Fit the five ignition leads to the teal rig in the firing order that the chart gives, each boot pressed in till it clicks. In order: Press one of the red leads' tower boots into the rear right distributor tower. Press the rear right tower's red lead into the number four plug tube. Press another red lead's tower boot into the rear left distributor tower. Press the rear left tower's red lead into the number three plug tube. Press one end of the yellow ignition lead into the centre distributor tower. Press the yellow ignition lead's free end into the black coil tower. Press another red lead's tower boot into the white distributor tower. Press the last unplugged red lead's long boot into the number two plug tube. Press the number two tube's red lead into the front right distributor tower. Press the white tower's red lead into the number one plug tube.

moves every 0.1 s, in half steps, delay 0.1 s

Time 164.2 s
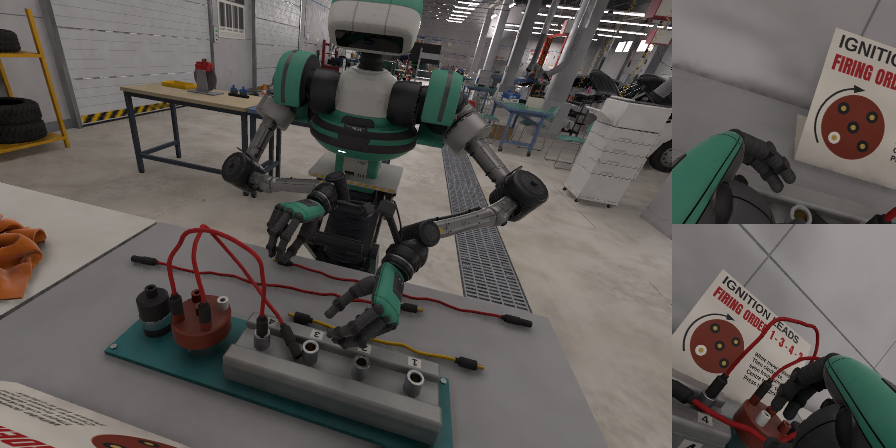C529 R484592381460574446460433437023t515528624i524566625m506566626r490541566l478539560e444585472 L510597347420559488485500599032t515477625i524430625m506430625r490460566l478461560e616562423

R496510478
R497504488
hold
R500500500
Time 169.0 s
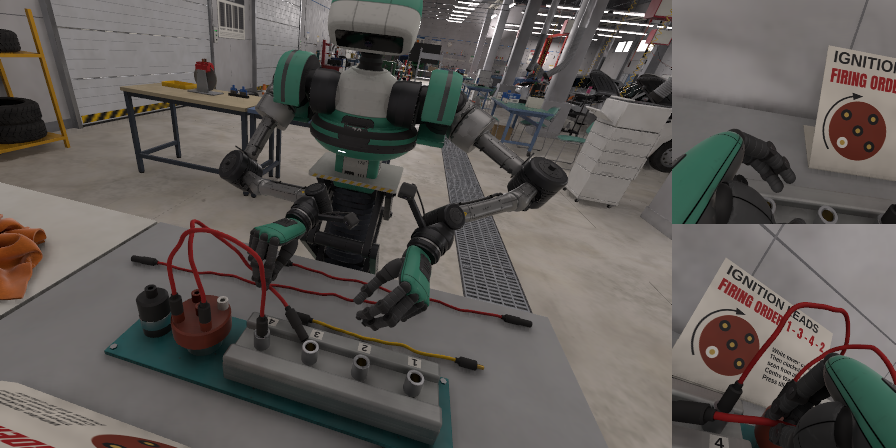C529 R478596368477581446451442435000t514541625i525552626m506546624r490542557l478542551e442584471 L523589351427567486492512599032t515477625i524430625m506430625r490460566l478461560e626554427

R510474508517500469500 L530480527480510480500
R513482509521498470500 L521486528480512480500
R515486509523498469500 L517488527480510480500
R515486509521498470500 L518490529479510483500
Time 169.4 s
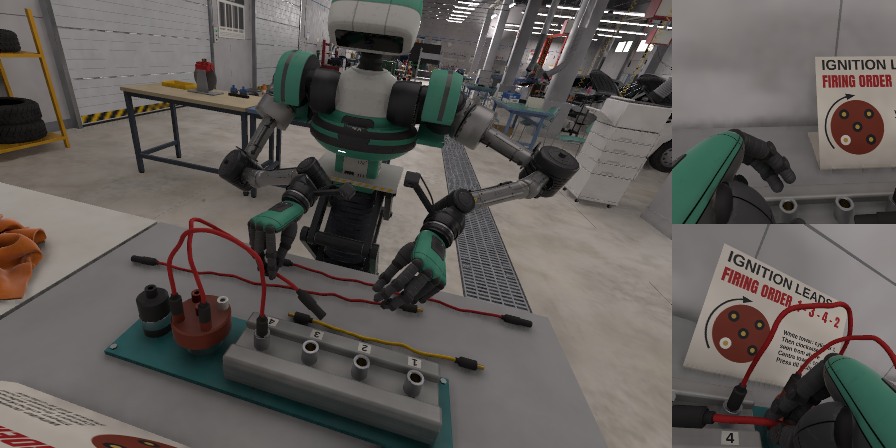C529 R481592371497590457441464428000t513541625i525552626m506546624r490543556l478542551e442583470 L530586357436575481502526597032t515477625i524430625m506430625r490460566l478461560e633548432

R515488509521498470500 L516490529477508483500
R517488510521498470500 L516490529477508483500
R515492509521498470500 L514490530477506483500
R517496508524498471500e513496486 L510494531478506485500
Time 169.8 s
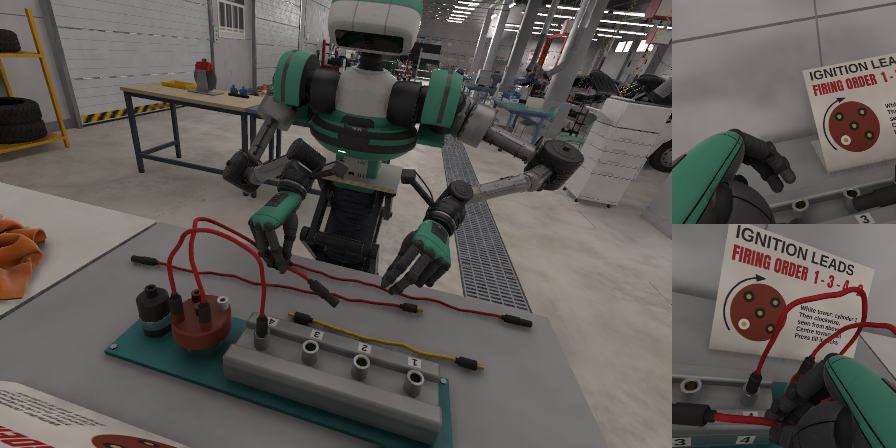C529 R485590373518594471436489424000t513541625i525552626m506546624r490543556l478542551e445583468 L533584362444578472512541591032t515477625i524430625m506430625r490460566l478461560e638545436

R518502508524498473500e513496484 L504498530479504489500
R520506507526496473500e510494483 L499500529479504491500
R523512509527494475500e502488483 L495502528481502490500
R523512509527494477500e495482481 L490502527482502492500
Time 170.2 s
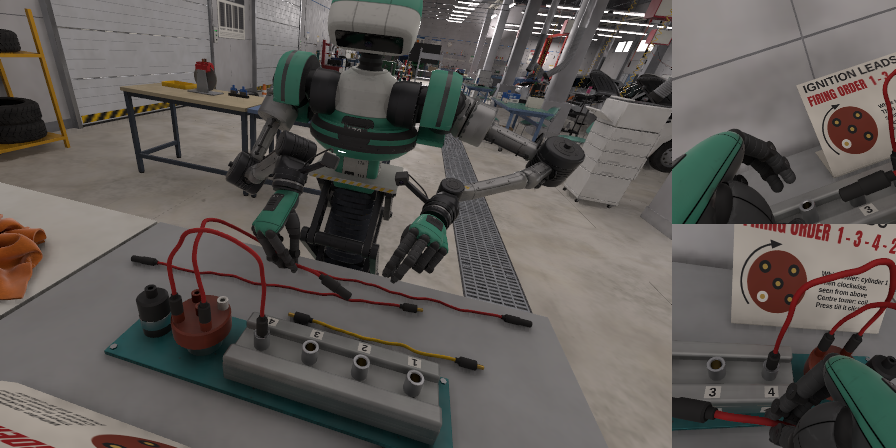C529 R490591375537592488438515423000t513541625i525552626m506546624r490543556l478542551e448583465 L534583368449577462518553583032t515477625i524430625m506430625r490460566l478461560e640544440

R523514509527494477500e493480479 L491502529482502492500
R523514509529494476500e493480479 L491504529482502492500
R525514508529492476500e493478481 L491502529482502492500
R525516508529492476500e495478481 L491504529482502492500
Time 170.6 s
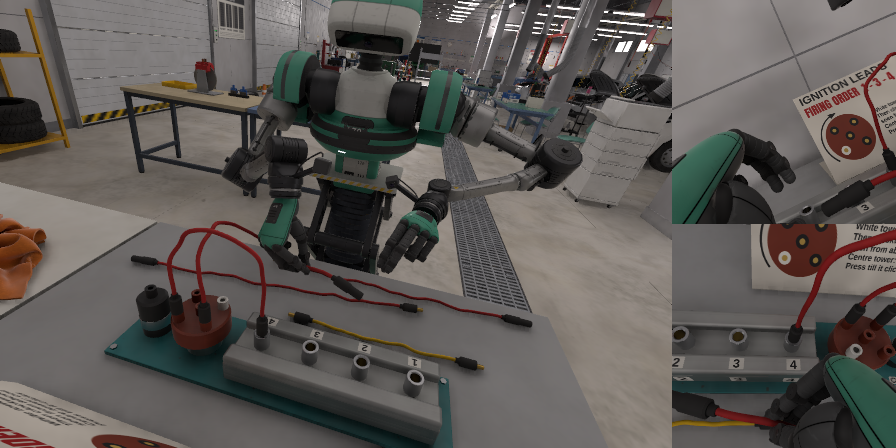C529 R496594377552585508446540426000t513541625i525552626m506546624r490543556l478542551e447579461 L533584374453574452522562575032t515477625i524430625m506430625r490460566l478461560e640546441

R523516509528494479500e497480482 L492504527482502492500
R521514509526496481500e497480482 L493504522484502494500
R518508506521496484500e496482484 L494502518486502495500
R511506503514498490500e495486489 L495502514491502496500e499502496
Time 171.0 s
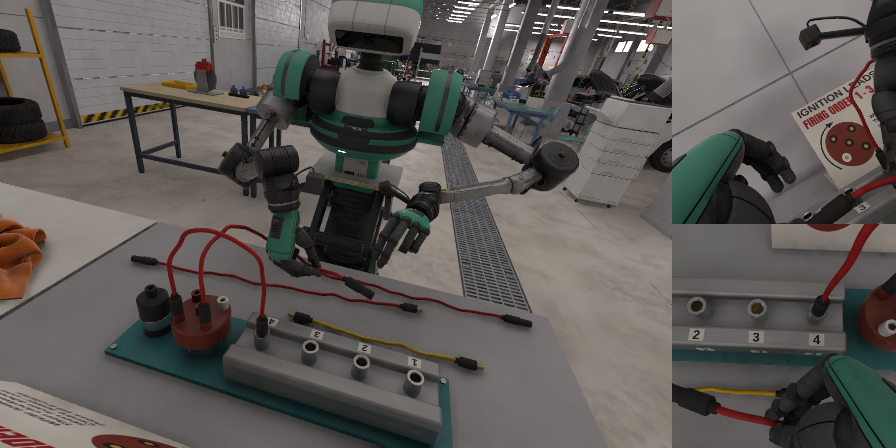C529 R501596380564573526457561434000t513541625i525552626m506546624r490543556l478542551e446574457 L531584378456570444526570566032t515477625i524430625m506430625r490460566l478461560e640548442

R505504503509498494500e497492495 L496502509
L499498502498500500500
hold
hold
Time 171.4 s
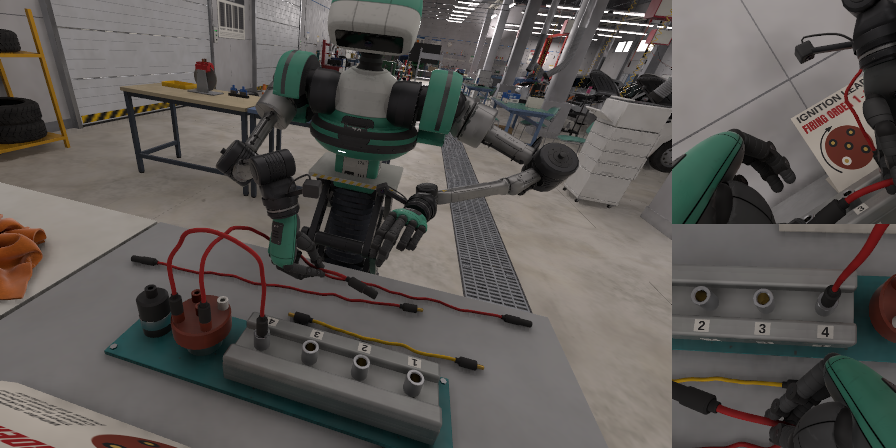C529 R502597380566569530460566437000t513541625i525552626m506546624r490543556l478542551e446572456 L531584380456568442527572564032t515477625i524430625m506430625r490460566l478461560e640548441

L494508501498494500500
L486516502494486500500
R500500500 L474526503489478499500
L466532503487472499500
